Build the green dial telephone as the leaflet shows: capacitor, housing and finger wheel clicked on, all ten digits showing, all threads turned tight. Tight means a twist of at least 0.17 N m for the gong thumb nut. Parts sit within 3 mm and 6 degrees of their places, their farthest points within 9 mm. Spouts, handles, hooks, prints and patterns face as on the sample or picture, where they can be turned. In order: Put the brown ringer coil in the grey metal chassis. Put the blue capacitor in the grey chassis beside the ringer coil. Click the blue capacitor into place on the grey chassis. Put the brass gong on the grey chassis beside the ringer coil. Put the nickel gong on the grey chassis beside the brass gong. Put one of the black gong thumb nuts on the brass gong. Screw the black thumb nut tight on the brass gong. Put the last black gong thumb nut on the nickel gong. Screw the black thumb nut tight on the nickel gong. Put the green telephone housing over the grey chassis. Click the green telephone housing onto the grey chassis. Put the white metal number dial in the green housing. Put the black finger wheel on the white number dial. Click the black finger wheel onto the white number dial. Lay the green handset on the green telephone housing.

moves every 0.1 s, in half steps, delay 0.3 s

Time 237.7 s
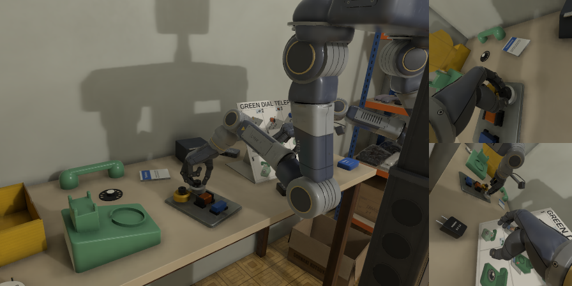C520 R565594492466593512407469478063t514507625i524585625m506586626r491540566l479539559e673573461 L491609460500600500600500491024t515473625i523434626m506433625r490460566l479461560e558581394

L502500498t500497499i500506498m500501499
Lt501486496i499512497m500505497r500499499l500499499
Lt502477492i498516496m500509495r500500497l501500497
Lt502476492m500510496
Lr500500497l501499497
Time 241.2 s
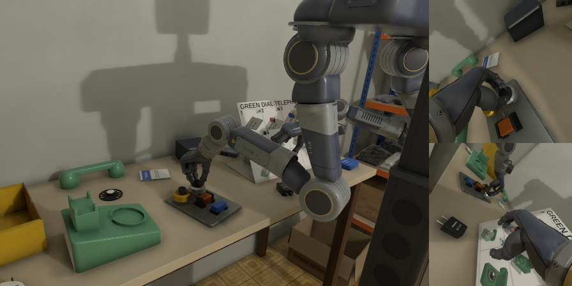C520 R565594492466593512407469478063t514507625i524585625m506586626r491540566l479539559e673573461 L490610460500600500570500429014t518468624i525439626m505441624r490457556l478458551e564580392

L502512500498522500500
L502512500498526500500
L502512500498526498500t496469486
L502512500498526498500
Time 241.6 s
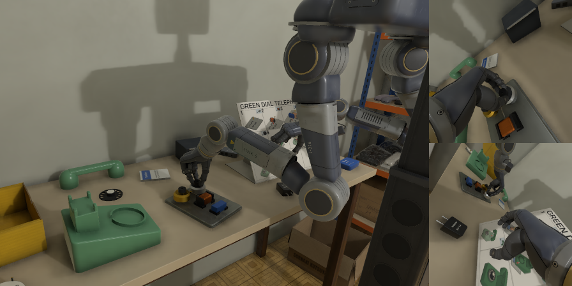C520 R565594492466593512407469478063t514507625i524585625m506586626r491540566l479539559e673573461 L490610460499600501564501423014t518468624i525439626m505441624r490457556l478458551e563580392

L502512500498524498500
L502510500498516498500
Lt495470487m501509496
hold
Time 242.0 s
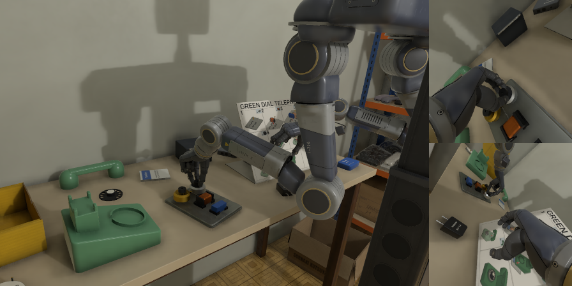C520 R565594492466593512407469478063t514507625i524585625m506586626r491540566l479539559e673573461 L490610460499600500550501413014t518468624i525439626m505441624r490457556l478458551e562581395

hold
L504512499500508498500
L504512499500518498500
L504512499498524498500t494469486
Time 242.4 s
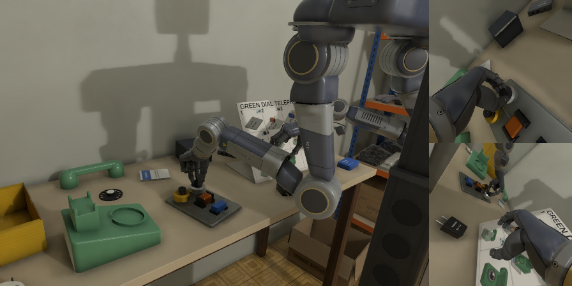C520 R565594492466593512407469478063t514507625i524585625m506586626r491540566l479539559e673573461 L490610460499600500548500412014t518468624i525439626m506441624r490457556l478458551e561581395

L504512499498526498500
L504512499498528498500
L504512499498528498500
L504510499498522498500
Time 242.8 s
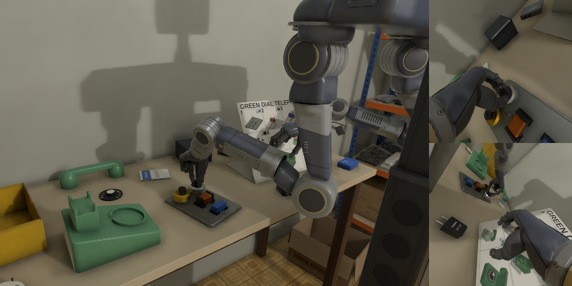C520 R565594492466593512407469478063t514507625i524585625m506586626r491540566l479539559e673573461 L490610460499600501537501407014t518468624i525439626m506441624r490457556l478458551e560581397

Lt492469486i496519493m500508496
hold
hold
hold
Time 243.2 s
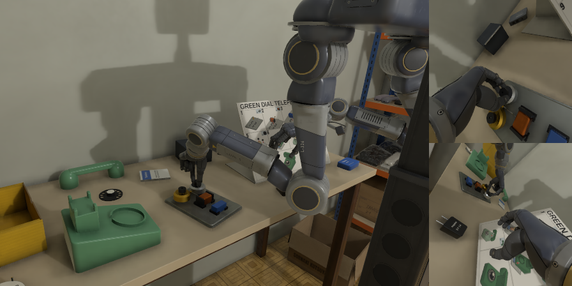C520 R565594492466593512407469478063t514507625i524585625m506586626r491540566l479539559e673573461 L490610460500600501523501403014t519468624i525438626m506441624r490457556l478458551e557582400

Lt490469486
hold
hold
L500500500500500500500
Lt489469486m501508497
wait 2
L500500498500500500500
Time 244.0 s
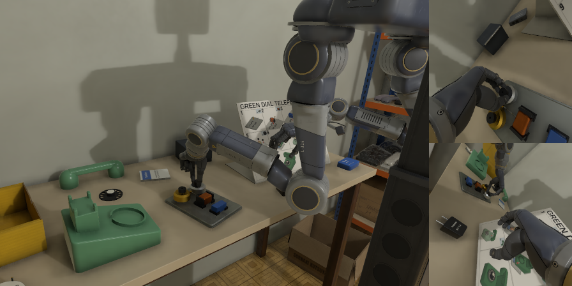C520 R565594492466593512407469478063t514507625i524585625m506586626r491540566l479539559e673573461 L490610460500600501524501403014t519468624i525438626m506440624r490457556l478458551e558582400

hold
hold
hold
Lt492478491i496514495m500506497
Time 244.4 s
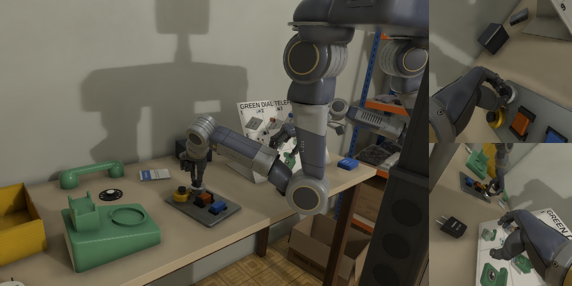C520 R565594492466593512407469478063t514507625i524585625m506586626r491540566l479539559e673573461 L490609460500600501525501403014t518468624i526438626m507440625r490457556l478458551e558582400

Lt497494498i499504499m500502499
Lt500501500i500499500m500499500
Lt500502500i500498500m500498500
L502500500t499503500i500497500m500496500
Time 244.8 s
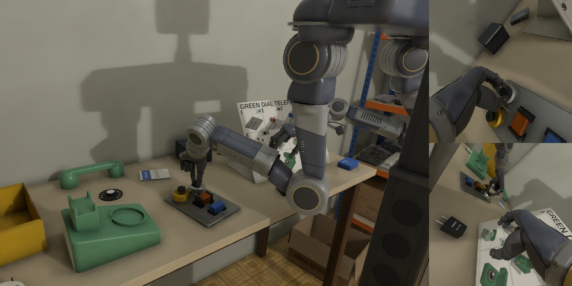C520 R565594492466593512407469478063t514507625i524585625m506586626r491540566l479539559e673573461 L490609460500600501525501403015t517468624i526438626m507440625r490457556l478458551e558582400

Lt499504500i500495500m500495500
Lt498507500i499492499m500491500r500502503l500501501
Lt498505500m500494500r500502507l501502505
Lt498502500i498497499r500501505l500502504
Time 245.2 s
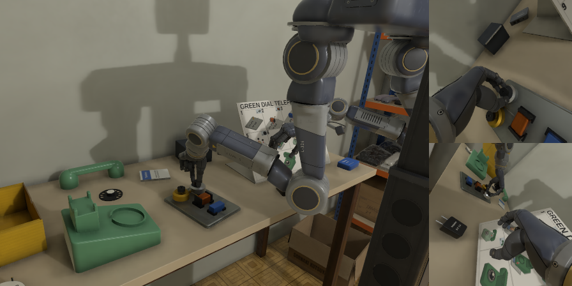C520 R565594492466593512407469478063t514507625i524585625m506586626r491540566l479539559e672573461 L490609460500600501524501403021t518471624i526435626m506437625r490457556l478458551e558582400

Lt498500500i499501500r500500503
Lr500500502l500501505
Li500502500
Lr500500502
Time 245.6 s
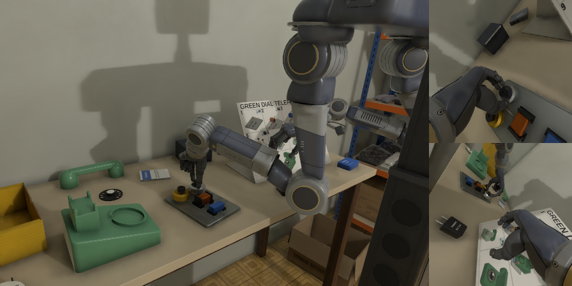C520 R565594492466593512407469478063t514507625i524585625m506586626r491540566l479539559e672573461 L490610460500600501524501403033t516476624i524428625m506430625r490459562l478460555e558582400

Lr500500502
Lr500500502
hold
hold
